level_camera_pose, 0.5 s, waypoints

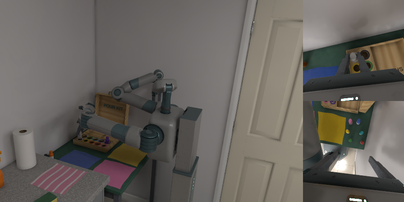R 83 730 1933, 0 100 0, 35 0 94, 128. L -522 972 1880, -38 90 19, 44 0 90, 30. Base. Camera 1073, 2 34 94, 100 -6 0
R521682733500600500535500594128 L370743720462590519544500590030 B500500500

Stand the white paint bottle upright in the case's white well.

L370747720462590519544500590027
